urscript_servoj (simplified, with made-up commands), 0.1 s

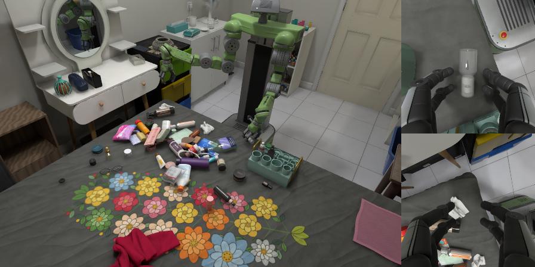R joints 50 5 84 23 122 146 -89, 390 -564 195, 0 0 -100, -94 33 0, 47, tips 19 -32 146, 18 31 146, -18 32 147, -18 -32 146. L joints 14 -32 84 43 61 -133 14, 418 227 40, -11 -24 -97, -92 40 1, 54, tips 18 35 147, 18 -35 147, -18 -35 147, -18 35 147. Torso joints 416. Base. Camera 1760 779 1163, -64 -46 -62, -61 79 3
right: servoj([0.8706, 0.0795, 1.4666, 0.4077, 2.1224, 2.5482, -1.5564])
right: rq_move(160)
right: set_thumb([0.019, -0.032, 0.146])
right: set_index([0.018, 0.031, 0.146])
right: set_middle([-0.018, 0.032, 0.147])
right: set_ring([-0.018, -0.032, 0.146])
left: servoj([0.2392, -0.5521, 1.4740, 0.7578, 1.0722, -2.3278, 0.2469])
left: rq_move(145)
left: set_thumb([0.018, 0.035, 0.147])
left: set_index([0.018, -0.035, 0.147])
left: set_middle([-0.018, -0.035, 0.147])
left: set_ring([-0.018, 0.035, 0.147])
set_torso([0.416])
set_base([0.000, 0.000, 0.0000])

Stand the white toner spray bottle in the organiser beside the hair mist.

left: servoj([0.2297, -0.5499, 1.4285, 0.7770, 1.0388, -2.2767, 0.2175])
set_base([0.000, 0.000, -0.0004])
